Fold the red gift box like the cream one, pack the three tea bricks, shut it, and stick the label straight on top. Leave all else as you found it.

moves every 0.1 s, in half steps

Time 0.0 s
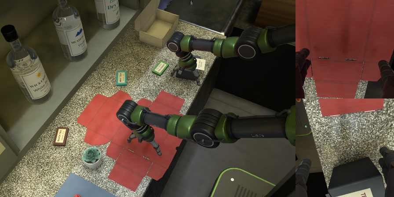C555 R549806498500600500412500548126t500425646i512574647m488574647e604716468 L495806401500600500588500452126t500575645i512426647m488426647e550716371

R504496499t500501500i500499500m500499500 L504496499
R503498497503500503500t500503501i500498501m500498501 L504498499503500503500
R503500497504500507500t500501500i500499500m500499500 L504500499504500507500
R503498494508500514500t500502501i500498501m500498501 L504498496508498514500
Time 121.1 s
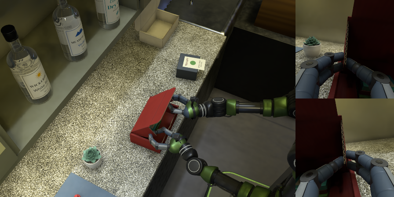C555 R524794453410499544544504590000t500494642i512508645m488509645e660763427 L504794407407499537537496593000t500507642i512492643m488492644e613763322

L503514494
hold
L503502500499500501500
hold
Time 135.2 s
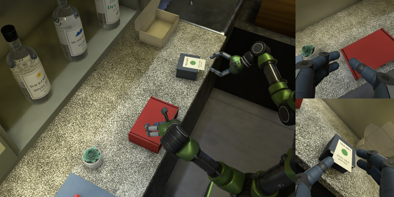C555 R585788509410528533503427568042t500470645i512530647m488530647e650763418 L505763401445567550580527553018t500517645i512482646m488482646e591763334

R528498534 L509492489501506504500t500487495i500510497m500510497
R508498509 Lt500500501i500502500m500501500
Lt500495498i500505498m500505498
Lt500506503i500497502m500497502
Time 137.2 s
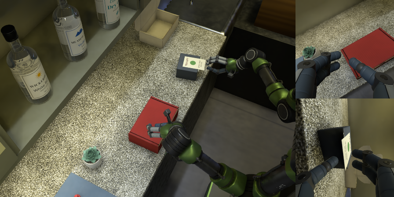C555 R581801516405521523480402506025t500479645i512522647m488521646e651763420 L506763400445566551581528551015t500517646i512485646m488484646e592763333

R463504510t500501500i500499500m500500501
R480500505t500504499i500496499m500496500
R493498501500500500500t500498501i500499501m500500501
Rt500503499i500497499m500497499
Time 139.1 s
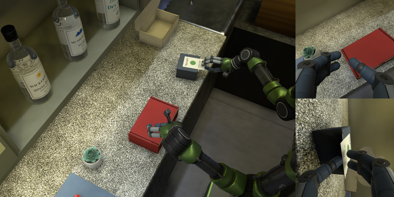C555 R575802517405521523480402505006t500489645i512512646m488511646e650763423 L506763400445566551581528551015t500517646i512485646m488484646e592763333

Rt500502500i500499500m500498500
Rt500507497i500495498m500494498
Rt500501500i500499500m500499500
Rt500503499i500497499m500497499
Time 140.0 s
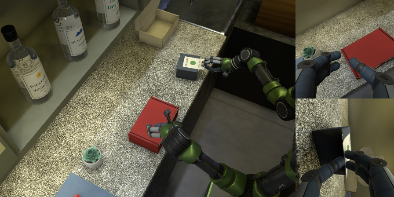C555 R575802517405521523480402505000t500494643i512507645m488507645e650763423 L506763400445566551581528551015t500517646i512485646m488484646e592763333

R503490497
R503476497
R503462497
R504452499
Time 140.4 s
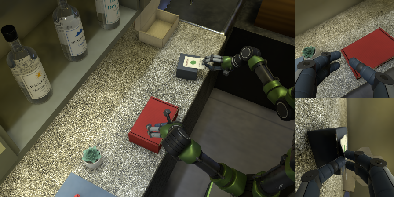C555 R575798517405521523480402506000t500494643i512507645m488507645e650763423 L506763400445566551581528551015t500517646i512485646m488484646e592763333

R506442497
R510430496
R513420493
R513416491
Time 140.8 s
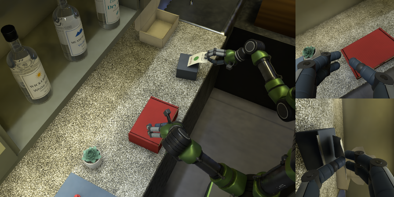C555 R577785516405521523479402506000t500494643i512507645m488507645e651763422 L506763400445566551581528551015t500517646i512485646m488484646e592763333

R504424480
R489442461500502500500
R467464438500504500500
R447484418500506497500
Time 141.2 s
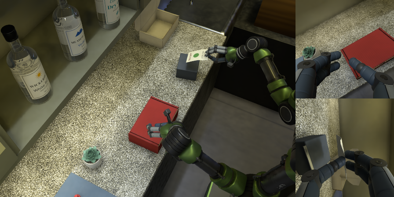C555 R574776509406522525479402506000t500494643i512507645m488507645e652763418 L506763400445566551581528551015t500517646i512485646m488484646e592763333

R435498405500506497500
R431504401500508497500
R429506399499508499500
R429506399499508499500
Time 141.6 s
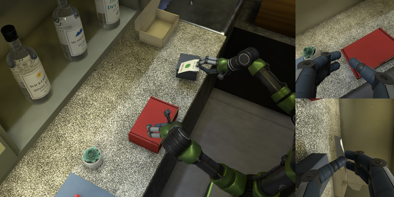C555 R561776491408524530477403508000t500494643i512507645m488507645e663761411 L506763399445566551581528551015t500517646i512485646m488484646e592763333

R431506401499506499500
R432506402499506499500
R433506404499506499500
R432506405499506499500
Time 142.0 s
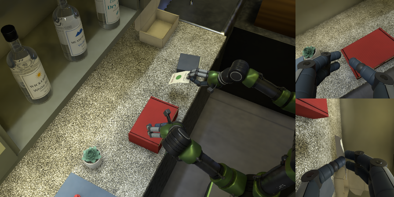C555 R548778474410526534476403509000t500494643i512507645m488507645e671760417 L506763400445566551581528551015t500517646i512485646m488484646e592763333

R433504407499506499500
R434502411500506500500
R436502412
R439504415501504501500
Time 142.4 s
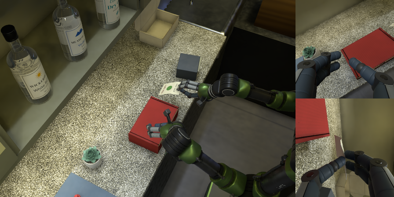C555 R536779458411526538476403510000t500494643i512507645m488507645e667762427 L506763400445566551581528551015t500517646i512485646m488484646e592763333

R440504414500504503500
R441502415499504501500
R440502417499504501500i500493497
R440502417500504500500
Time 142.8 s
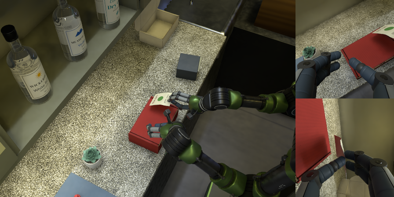C555 R525779443412525541478403511000t500494643i512507645m488507645e657763430 L506763400445566551581528551015t500517646i512485646m488484646e592763333

R440504417501504501500
R440504417501504501500
R452502433
R472500461500502500500
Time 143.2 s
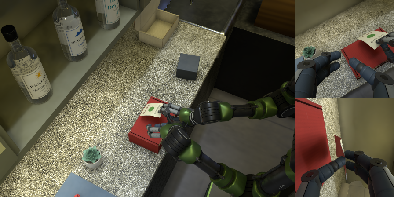C555 R516780430413524543478403510000t500494643i512507645m488507645e643763428 L505763399445566551581528551015t500517646i512485646m488484646e592763333

hold
hold
hold
hold
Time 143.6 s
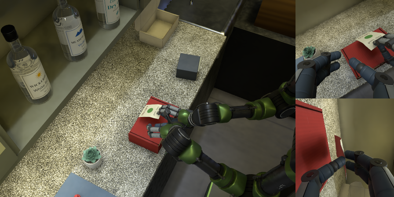C555 R514780428413524543478403511000t500494643i512507645m488507645e641763428 L506763400445566552581528551015t500517646i512485646m488484646e592763333

hold
hold
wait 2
R503508500500498500500 L487526531493498493500
R506520500500496500500 L469552561484496485500
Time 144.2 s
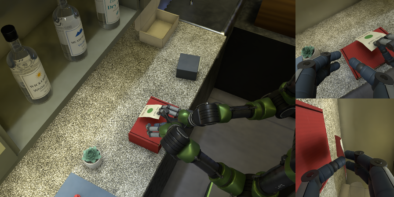C555 R514780428413524543478403510000t500494643i512507645m488507645e642763428 L505764401445567551581528551015t500517646i512485646m488484646e591763334

R506532500 L455570582478496479500
R506540500 L452574587477496478500
R509542498 L455574587478494476500
R513540493 L460572586480494478500
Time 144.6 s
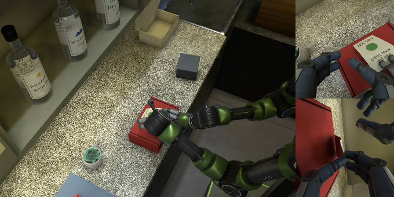C555 R515788428413524542478403510000t500494643i512507645m488507645e643763428 L495780418456581537583522550015t500517646i512485646m488484646e577759344

R516538491 L478570585480496481500
R516534491 L499566585482500484500
R512524495 L519562580488500487500
L528558566492502491500
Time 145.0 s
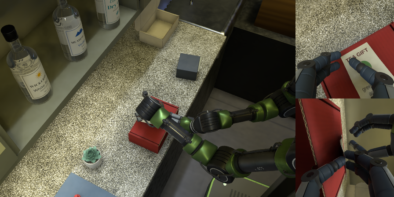C555 R517794427412524542478403510000t500494643i512507645m488507645e645764429 L495792433464589528585519549015t500517646i512485646m488484646e568752355

L524550541
L513542518499500499500
L504526502
hold
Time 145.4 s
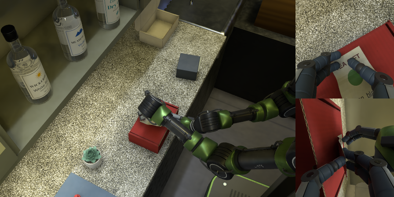C555 R517794427412524542478403510000t500494643i512507645m488507645e645763429 L497798437465590528586518549013t500514644i512485646m488484646e568751358

L500512497t500503501
hold
Lt500504502
Lt500505502
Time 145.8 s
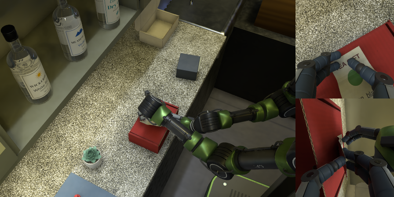C555 R517794427412524542478403510000t500494643i512507645m488507645e645763429 L497798437465590528586518549013t500514644i512485646m488484646e568751358

Lm500500501
Lt500506503
hold
Lt500506503m500500501
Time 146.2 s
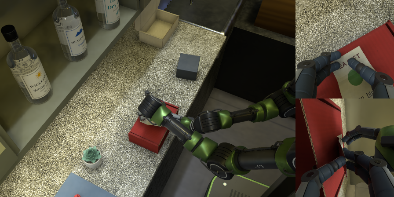C555 R517794427412524542478403510000t500494643i512507645m488507645e645763429 L497798437465590528586518549013t500515645i512485646m488485647e568751358

Lt500507503
hold
Lt500508503
Rt500505498i500495498m500495498
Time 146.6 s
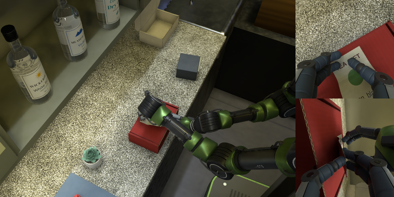C555 R517794427412524542478403510000t500494643i512507645m488507645e645763429 L497797436465590528586518549013t500515645i512485646m488485647e568751358

R501496499t500502499i500498499m500498499 Lt500508503m500499500
Rt500499500i500501500m500501500 Lt500509503
R501496499t500498500i500502500m500502500
Rt500497500i500504500m500504500 Lm500499500
